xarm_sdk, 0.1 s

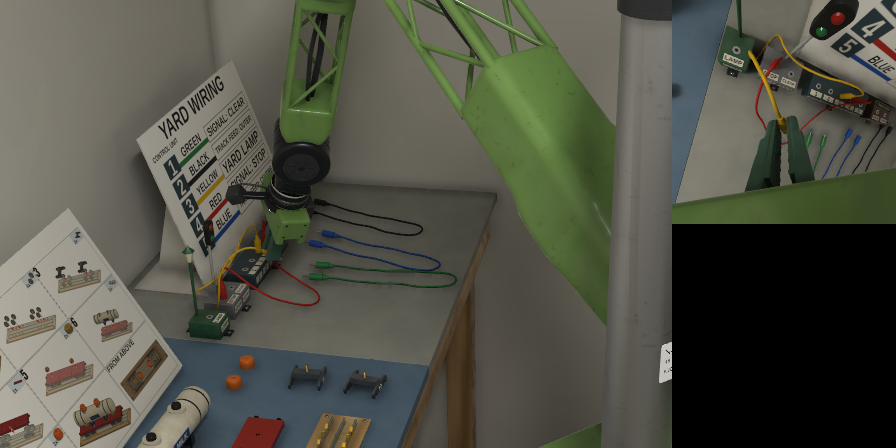R 929 79 105, 42 11 -90, 90 -17 40, 10. Base. Camera -586 689 945, 81 -39 -44, -46 -88 -7
arm.set_servo_cartesian([929.1, 79.4, 105.2, 156.3, -10.1, 83.4])
arm.set_gripper_position(81)
base.move(0.0, 0.0, 0.0)

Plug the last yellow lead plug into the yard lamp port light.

arm.set_servo_cartesian([927.9, 116.3, 98.7, 157.9, -26.6, 75.9])
arm.set_gripper_position(0)
